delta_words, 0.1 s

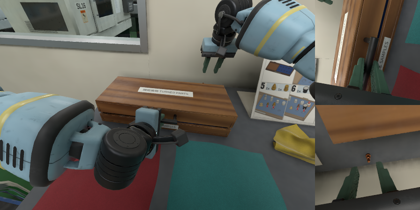R 217 237 510, 3 96 26, -100 0 9, 34. L 8 297 282, 32 46 83, -8 88 -46, 14. Base. Head -5 40. Camera 372, 0 64 77, 100 0 0

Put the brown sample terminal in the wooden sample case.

R right 3 down 23 away 22 tipaway 0 L right 0 tipaway 0 close 2 B500500500 E501500
